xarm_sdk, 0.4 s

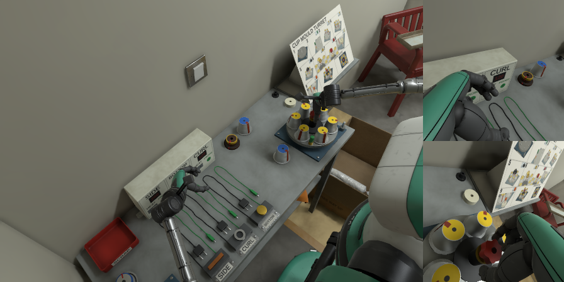R 398 -454 121, -1 1 -100, 50 -87 -1, 29, tips 15 17 125, 15 77 125, 7 44 74, -10 40 66, -22 39 59. L 555 71 163, -25 -66 -71, -94 35 0, 54, tips 15 -12 125, 24 -81 126, 7 -81 125, -10 -40 66, -22 -39 59. Base. Camera 145 384 1000, 45 -43 -78, -77 -63 -10
right.set_servo_cartesian([398.0, -453.7, 120.8, -179.4, 0.1, 30.1])
right.set_gripper_position(254)
right.move_thumb(14.9, 16.7, 124.6)
right.move_index(14.7, 76.9, 125.4)
right.move_middle(6.6, 43.9, 73.7)
right.move_ring(-9.8, 40.1, 65.7)
right.move_little(-21.6, 38.9, 59.2)
left.set_servo_cartesian([554.6, 70.6, 163.0, -179.9, -44.9, -110.8])
left.set_gripper_position(481)
left.move_thumb(15.0, -11.8, 124.6)
left.move_index(23.7, -80.8, 125.6)
left.move_middle(6.7, -81.4, 125.0)
left.move_ring(-10.0, -40.2, 65.7)
left.move_little(-21.6, -39.4, 59.3)
base.move(0.0, 0.0, 0.0)

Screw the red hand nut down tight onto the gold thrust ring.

right.set_servo_cartesian([397.5, -453.2, 120.8, -179.3, -0.8, 77.3])
right.set_gripper_position(255)
right.move_thumb(15.5, 16.1, 124.6)
right.move_middle(6.6, 43.5, 73.6)
right.move_ring(-9.8, 40.2, 65.1)
right.move_little(-21.5, 38.8, 59.2)
left.set_servo_cartesian([554.8, 70.6, 162.7, -180.0, -44.7, -110.8])
left.move_thumb(15.0, -11.1, 124.6)
left.move_index(23.6, -80.9, 125.6)
left.move_ring(-10.1, -40.3, 65.8)
left.move_little(-21.2, -39.7, 58.4)
base.move(0.0, 0.1, 0.0)
